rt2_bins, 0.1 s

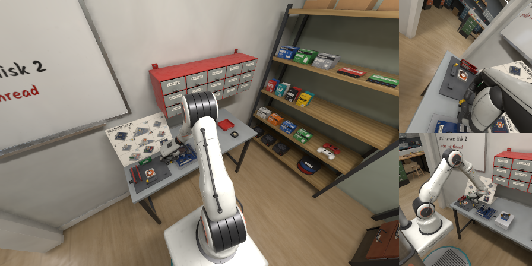R 591 2 68, 10 -1 -99, 27 96 2, 0, tips 25 52 155, 26 79 157, 9 64 89, -14 61 80, -31 59 72. Base. Camera 12 113 881, 61 -37 -70, -52 -85 0

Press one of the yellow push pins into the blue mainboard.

0 132 110 128 127 129 139 255 128 128 128 128 128 128 128 128 128 128 128 128 128 128 128 128 128 128
